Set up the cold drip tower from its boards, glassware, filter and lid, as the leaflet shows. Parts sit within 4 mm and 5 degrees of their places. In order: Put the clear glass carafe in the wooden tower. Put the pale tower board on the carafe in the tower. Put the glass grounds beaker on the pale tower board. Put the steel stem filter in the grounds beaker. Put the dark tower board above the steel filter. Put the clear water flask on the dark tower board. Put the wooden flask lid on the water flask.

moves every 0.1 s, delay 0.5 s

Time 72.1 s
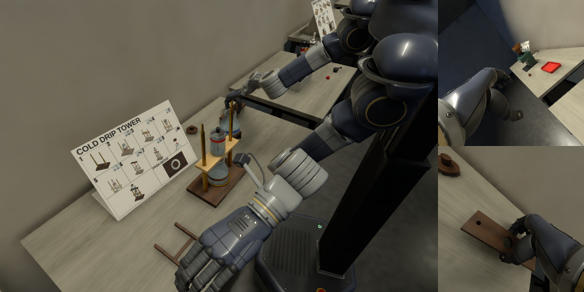C541 R517691549498600502414497550051t517510625i521576626m504576626r487592621l472593608e551612467 L493611294462588471567548556074t515498624i521409626m504408625r488408622l472407607e550631375

R501499501
R500498500e497496502
R498492496
R496484491
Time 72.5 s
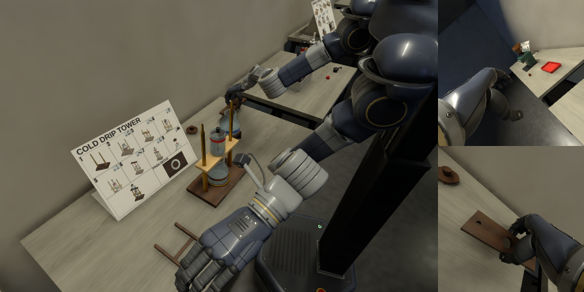C541 R517686548498600502414497550051t517510625i521576626m504576626r487592621l472593608e550611465 L493611294462588471567548556074t515498624i521409626m504408625r488408622l472407607e550631375

R492473484
R488463477e489484473
R487457472e489480468
R487457469500501500500e491479466
R488458467e494478464
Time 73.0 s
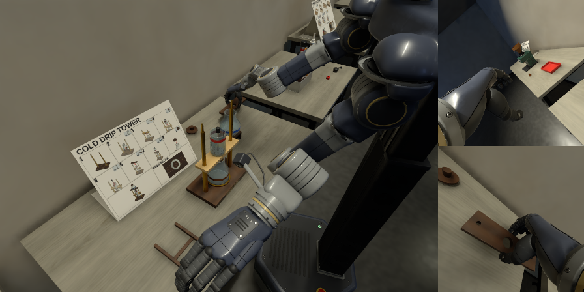C541 R516684548497600502414497551051t517510625i521576626m504576626r487592621l472593608e548609463 L493611294462588471567548556074t515498624i521409626m504408625r488408622l472407607e550631375

R489459465e497478464
R490460463e500477463
R491462461e504478463
R492463459500501499500e508477462
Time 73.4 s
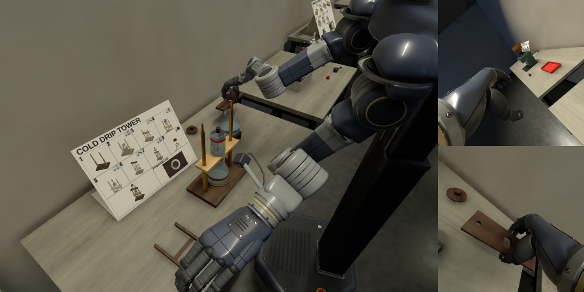C541 R511668537497600502414496551051t517510625i521576626m504576626r487592621l472593608e545602449 L493611294462588471567548556074t515498624i521409626m504408625r488408622l472407607e550631375

R492465458e511476461
R494467457e515477461
R495468456e518478464
R496470454500501500500e523478464
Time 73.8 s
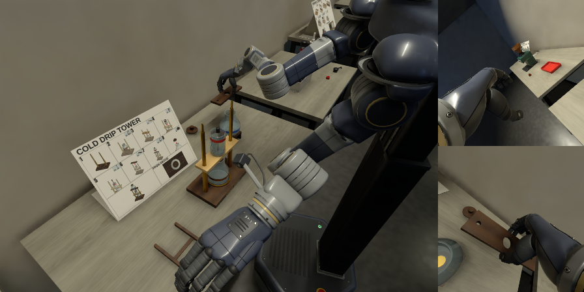C541 R506650522497600503414496551051t517510625i521576626m504576626r487592621l472593608e545592432 L493611294462588471567548556074t515498624i521409626m504408625r488408622l472407607e550631375

R496471454e527479464
R497472454e528480469
R497472454
R497472453
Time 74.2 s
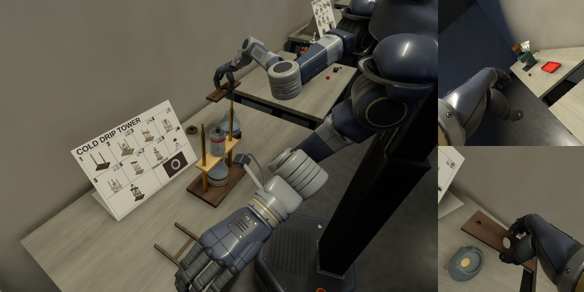C541 R503636503498600503415497552051t517510625i521576626m504576626r487592621l472593608e552582415 L493611294462588471567548556074t515498624i521409626m504408625r488408622l472407607e550631375

R496471453500501500500
R496471454e530488482
R497472454e528488485
R497472453e524491489
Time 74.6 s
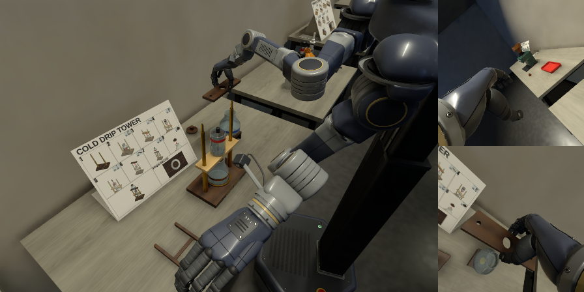C541 R501623482498600503415496553051t517510625i521576626m504576626r487592621l472593608e565574401 L493611293462588471567548556074t515498624i521409626m504408625r488408622l472407607e550631375

R497474453e522496491
R497480451499501500500e520499493
R499489449e520504494
R500499451e519507495
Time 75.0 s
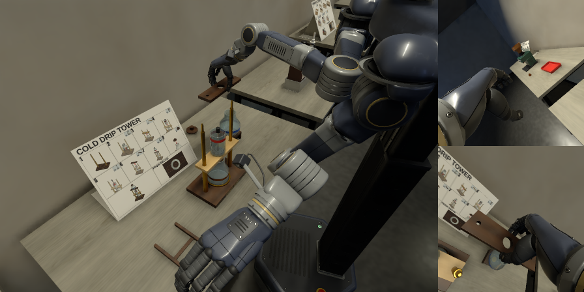C541 R499611462498600504416496554051t517510625i521576626m504576626r487592621l472593608e579569392 L493611293462588471567548556074t515498624i521409626m504408625r488408622l472407607e550630375

R500508458500500500500e515510497
R501514475e509512499
R501517492e505511500
R501513500
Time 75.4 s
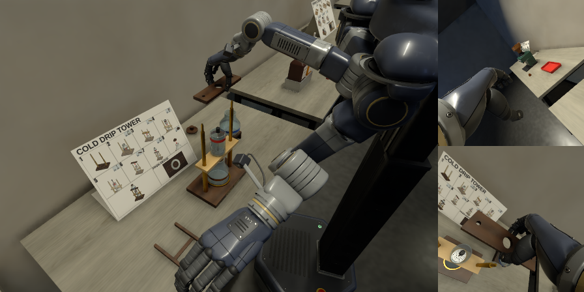C541 R498601440498600503417496555051t518510625i521576626m504576626r487592621l472593608e589569389 L493611293462588471567548556074t515498624i521409626m504408625r488408622l472407607e550631375

R501507502
hold
hold
hold
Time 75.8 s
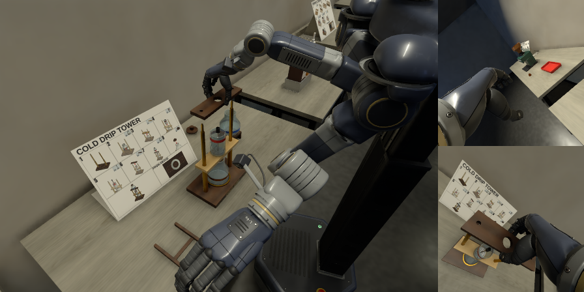C541 R497605425498600504417496555051t518510625i521576626m504576626r487592621l472593608e594574388 L493611293462588471567548556074t515498624i521409626m504408625r488408622l472407607e550631375

R502504500
R502509500500500499500
R502510501
R502510501
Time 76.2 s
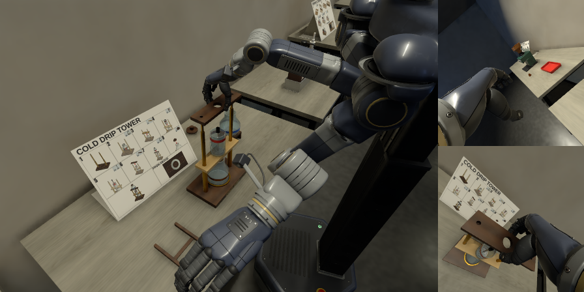C541 R497608425498600504417496555051t518510625i521576626m504576626r487592621l472593608e594575388 L493611294462588471567548556074t515498624i521409626m504408625r488408622l472407607e550631375

R502510501
R502510500
R501510501
R501510501e502503500
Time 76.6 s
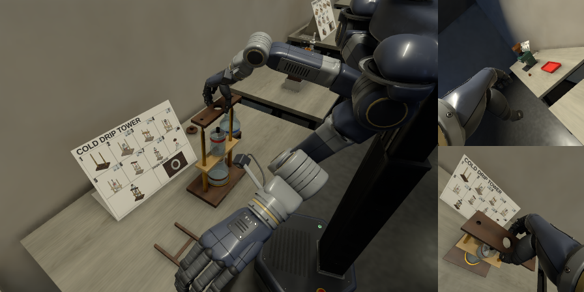C541 R497611425499600504417497555051t518510625i521576626m504576626r487592621l472593608e594576388 L493611293462588471567548556074t515498624i521409626m504408625r488408622l472407607e550631375

R502510501
R502508500
R501505501
R501501501
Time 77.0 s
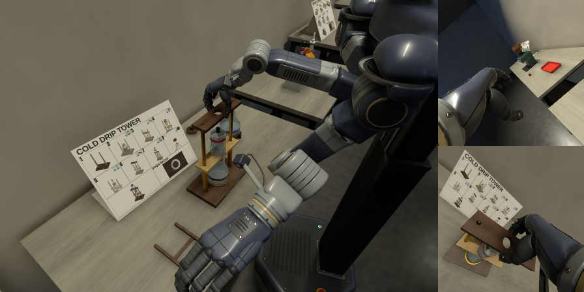C541 R498616425499600504417497555051t518510625i521576626m504576626r487592621l472593608e595579389 L493611293462588471567548556074t515498624i521409626m504408625r488408622l472407607e550631375

hold
hold
Rt500507500i500496500m500497500
R501499501t500501500i500501500m500500501
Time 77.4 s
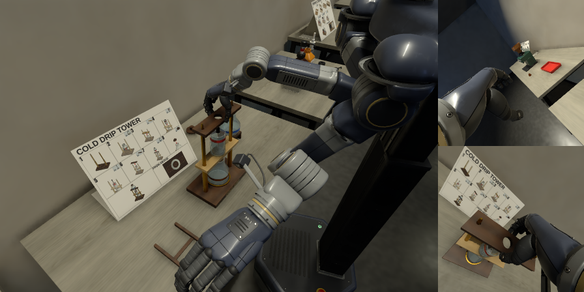C541 R498620425499600504417497555051t517510625i521576626m504576626r487592621l472593608e595581389 L493611293462588471567548556074t515498624i521409626m504408625r488408622l472407607e550631375

Rt500499500i500502500m500502500r500502500l500501499
R501498501t500497500i500503500m500503500r500503500l500503499
R502491501t500496500i500504500m500504499r500505500l500504498
R503482502t499492500i500511499m500511499r500508500l500506497
R508474511t499489500i500515499m500515499r500508500l500508496
R515472522t498493499i500511499m500512499l500504498e501483497
R523478534499500500500t499500500r500499500l500501500e502481497
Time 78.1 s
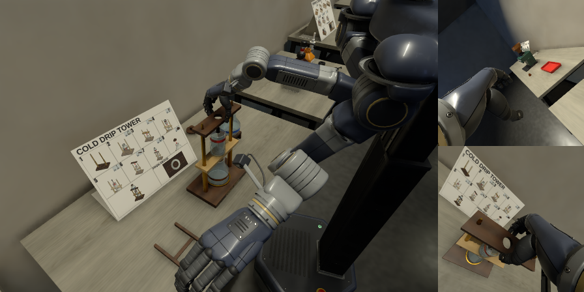C541 R497619425499600504417497555055t517508625i521578626m504578627r487594621l472594607e595580389 L493611293462588471567548556074t515498624i521409626m504408625r488408622l472407607e550631375

R527488542499501500500r500496500l500497502e501485498
R525501547t499502500r500494500l500496502
R520511548r500494500l500495502
R512522546499500500500m500499500r500495500l500496502
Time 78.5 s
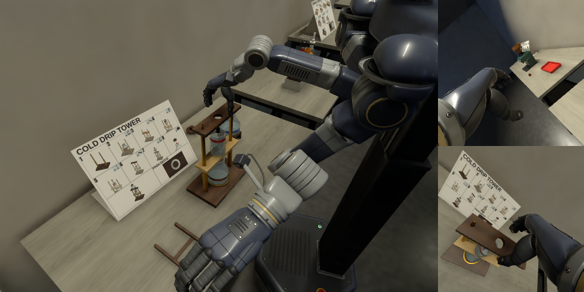C541 R500610429499600504417497555080t516498625i521593625m504592626r487603622l472602603e595575388 L493611293462588471567548556074t515498624i521409626m504408625r488408622l472407607e550631375

R505532543
R502536541500501499500e470511511
R501536540
R501537539499501500500
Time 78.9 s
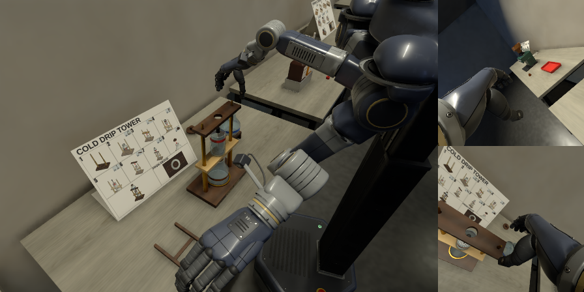C541 R510609449499600502417498556078t515500625i521593625m504594625r487597621l473596607e594572388 L494611294462588471567548556074t515498624i521409626m504408625r488408622l472407607e549631375

R502537540
R501537540
R501537539
R501538533e481525524
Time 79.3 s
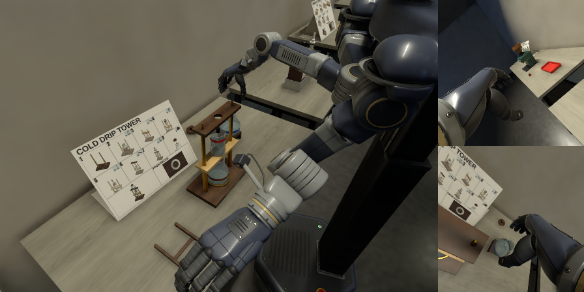C541 R511624467500600501417499556078t515500625i521593625m504593625r487594621l472595607e581577392 L493611293462588471567548556074t515498624i521409626m504408625r488408622l472407607e550631375

R501537525e488523521
R502530514
R502521506500501500500
R501510502
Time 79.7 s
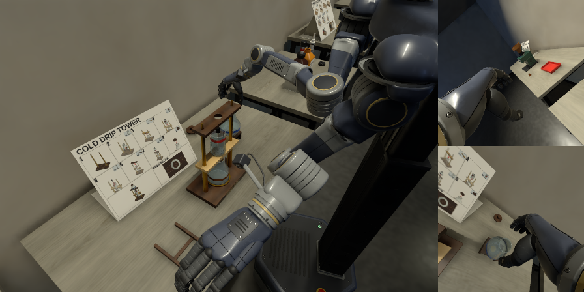C541 R511641484500600500418500557078t515500625i521593625m504593625r487594621l472595607e568589402 L493611294462588471567548556074t515498624i521409626m504408625r488408622l472407607e550631375

R501503500
hold
hold
R501503501
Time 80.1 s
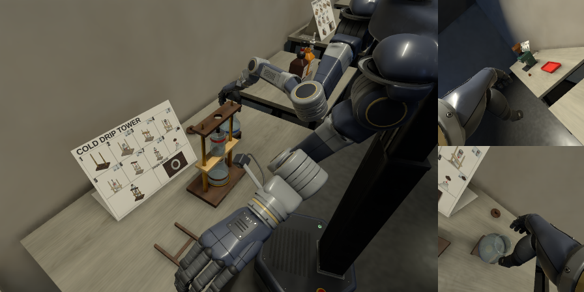C541 R511654491500600500418500557078t515500625i521593625m504593625r487594621l472595607e566597408 L493611294462588471567548556074t515498624i521409626m504408625r488408622l472407607e550631375

R501508501
R501512501
R501514501500500501500
R501513501
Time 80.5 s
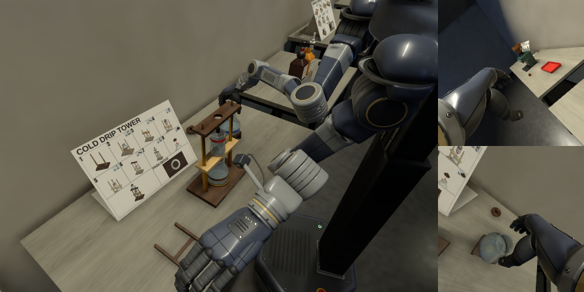C541 R511655491500600500418500557078t515500625i521593625m504593625r487594621l472595607e566597409 L493611293462588471567548556074t515498624i521409626m504408625r488408622l472407607e550631375

R502510501
R501505500
hold
R501500501
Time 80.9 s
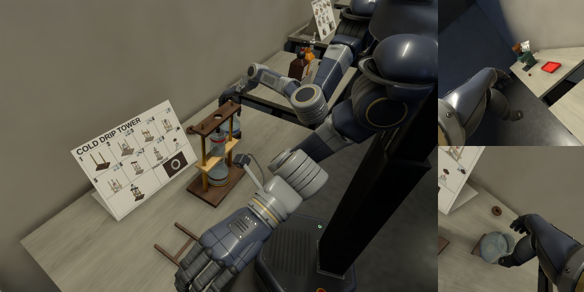C541 R511660491500600500418500557078t515500625i521593625m504593625r487594621l472595607e567600409 L493611294462588471567548556074t515498624i521409626m504408625r488408622l472407607e550631375

hold
Rt501506500i500492500m500492500
Rt503521500i501486500m500489500
Rt503521500i501486500m500489500
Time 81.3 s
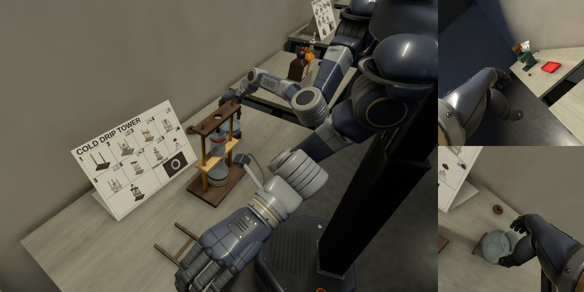C541 R511663491500600500418500557078t515500625i521593625m504593625r487594621l472595607e568602410 L493611293462588471567548556074t515498624i521409626m504408625r488408622l472407607e550631375

Ri500489500m500490500
Rt501512499i500491500m500491500
Rt502515498i499491500m500491500
Ri499490500m500490500
Rm500490499
Rt500516498
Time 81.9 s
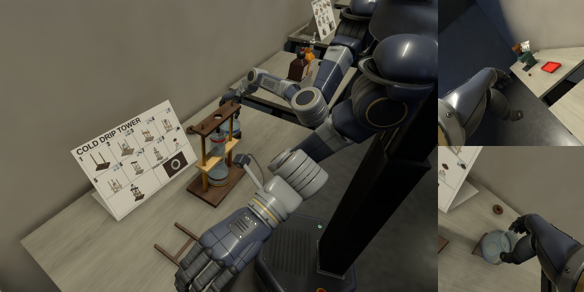C541 R511663491500600500418500557051t517516625i522582625m504582625r487594621l472595607e568602410 L493611293462588471567548556074t515498624i521409626m504408625r488408622l472407607e550631375

Rm500492498
Rt499516498
hold
hold
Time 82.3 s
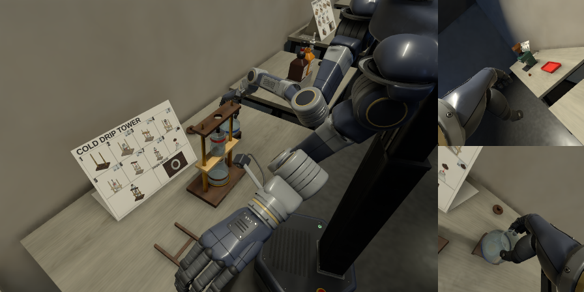C541 R511663491500600500418500557049t519515625i521580626m504578627r487594621l472595607e568602410 L493611293462588471567548556074t515498624i521409626m504408625r488408622l472407607e550631375

R501494500
R501487500
R501476501e492486498
R501467501e490482497
R501463501e490481497
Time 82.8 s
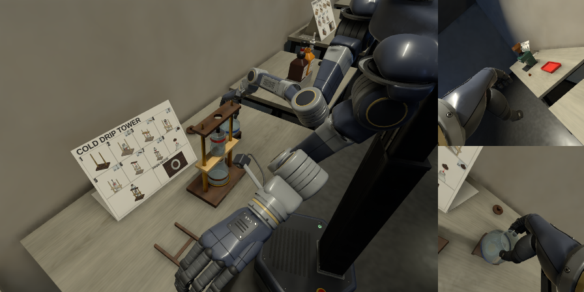C541 R511663491500600500418499557048t519515625i521579626m503577626r487594621l472595607e568602410 L493611293462588471567548556074t515498624i521409626m504408625r488408622l472407607e550631375

R501465501e491483498
R501473501e493486499
R502482501e495490499
R502490500
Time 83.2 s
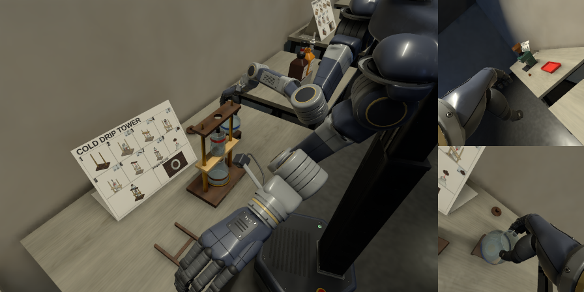C541 R511654491500600500418500557048t519515625i521579626m503577627r487594621l472595607e566597409 L493611294462588471567548556074t515498624i521409626m504408625r488408622l472407607e550631375

hold
hold
hold
R498492498500498500500
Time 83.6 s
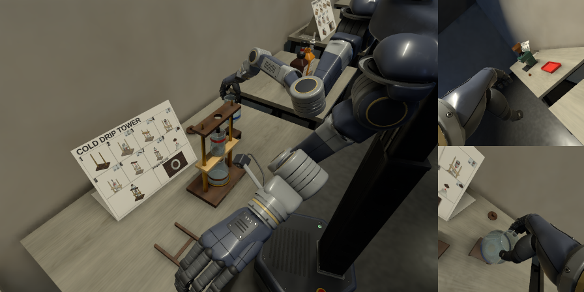C541 R511642491500600500418500557048t519515625i521579626m503577627r487594621l472595607e563591407 L493611294462588471567548556074t515498624i521409626m504408625r488408622l472407607e550631375

R496483494500497500500
R493472489500495501500
R490462485500493501500
R487455483500492500500e495473494
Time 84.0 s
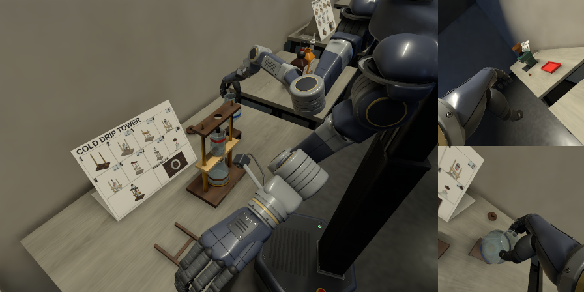C541 R511641491500600500418500557048t519515625i521579626m503577627r487594621l472595607e563590407 L493611294462588471567548556074t515498624i521409626m504408625r488408622l472407607e550631375

R487453482500491500500
R487452480499491500500
R487453479499491501500
R488454477500491501500e501474495
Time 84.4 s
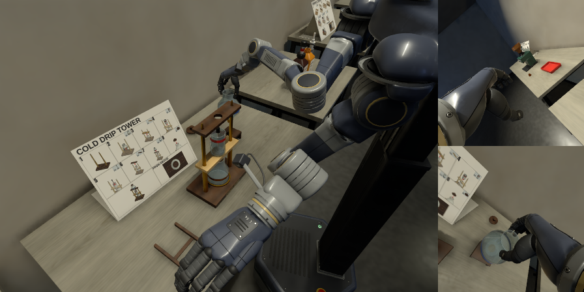C541 R507630487499600500414499551048t519515625i521579626m503577627r487594621l472595607e562585406 L493611294462588471567548556074t515498624i521409626m504408625r488408622l472407607e550631375

R490455474500491500500e504475493
R492456470500491500500e507477492
R493458467500492501500e510480492
R495462464500492501500e512482492
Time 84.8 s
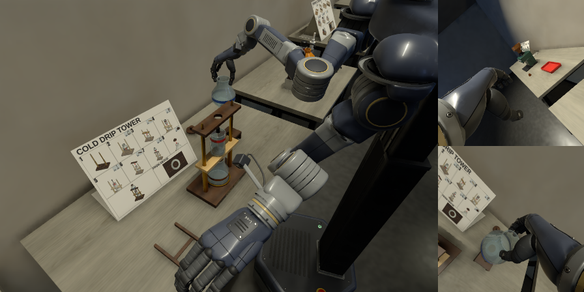C541 R501610478499600500408499539048t519515625i521579626m503577627r487594621l472595607e561574404 L493611293462588471567548556074t515498624i521409626m504408625r488408622l472407607e550631375

R497465461500491500500e514483491
R500470458500490500500e513494492
R502474455499491501500e512506492
R505479452499491500500e515505491
